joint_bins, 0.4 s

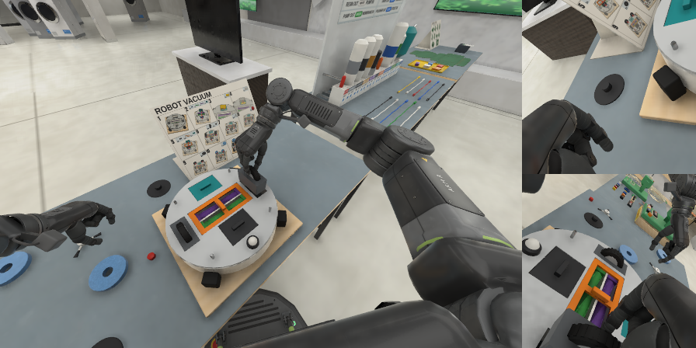R joints 83 29 -74 77 121 -87 -71, 457 -64 990, -8 8 -99, -50 86 11, 5, tips 15 33 124, 16 60 126, 7 46 63, -10 43 56, -22 42 51. L joints 90 95 -98 130 67 -48 29, 367 352 930, 1 0 -100, -97 25 -1, 24, tips 15 -20 124, 15 -74 125, 6 -43 74, -10 -40 66, -22 -39 60. Torso joints 291. Base. Head -11 46. Camera 91 -14 1380, 65 -14 -75, -20 -98 1

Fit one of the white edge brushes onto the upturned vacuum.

128 128 128 128 128 128 128 0 129 129 128 128 128 128 128 128 128 128 128 128 128 128 128 117 128 124 99 88 121 202 63 128 128 128 128 128 128 128 128 128 128 128 128 128 128 128 128 128 128 128 128 128
